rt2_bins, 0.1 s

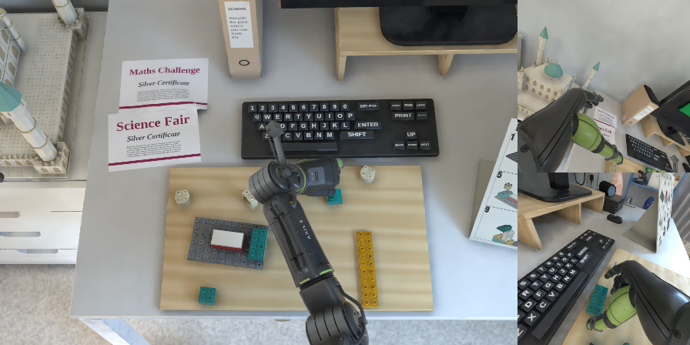R 612 -230 58, 41 6 -91, 13 -99 0, 58, tips 15 -3 124, 15 97 125, 7 44 74, -10 40 66, -22 39 59. L 497 328 391, 40 -83 -38, -89 -45 6, 96, tips 15 12 123, 21 -106 124, 4 -106 125, -13 -107 122, -28 -104 102. Base. Camera 5 -183 1395, 41 5 -91, 2 -100 -5

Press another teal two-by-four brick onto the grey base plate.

0 128 128 127 128 128 128 106 127 130 128 128 125 128 128 128 128 128 128 128 128 128 128 128 128 128 128 128 128 0 128 128 128 128 128 128 128 128 128 128 128 128 128 128 128 128 128 128
